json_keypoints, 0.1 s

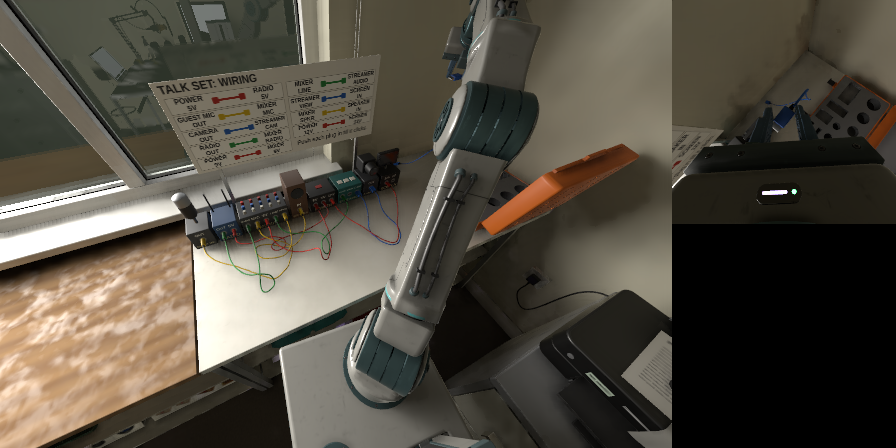R 594 -439 441, 52 -39 -76, -63 -78 -3, 31. Base. Camera -2 125 639, 62 -21 -75, -32 -95 0
{"arm": {"points": [531.1, -392.1, 531.6, 609.7, -419.1, 441.3, 577.5, -459.0, 439.8]}, "base": [0.0, 0.0, 0.000]}

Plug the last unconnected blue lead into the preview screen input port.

{"arm": {"points": [485.9, -379.0, 566.4, 554.8, -419.7, 476.4, 542.3, -435.3, 476.1]}, "base": [0.1, 0.0, 0.000]}
